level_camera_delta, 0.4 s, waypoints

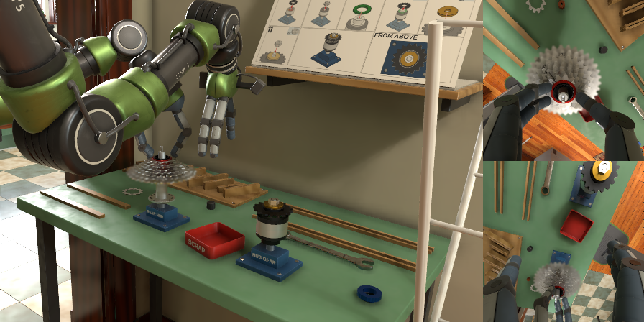R -30 235 936, 0 100 0, -27 0 -96, 126, tips 0 -75 146, 12 74 147, -12 74 147. L -157 279 1003, 0 100 0, 100 0 8, 35, tips 0 27 145, 12 -26 146, -12 -26 146. Base. Camera 435, 1 28 96, 100 -5 0

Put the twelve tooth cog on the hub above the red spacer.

R500500500500498500500i500500500m500500500 L498488502500500500509t500506500i500494500m500494500 B499500500
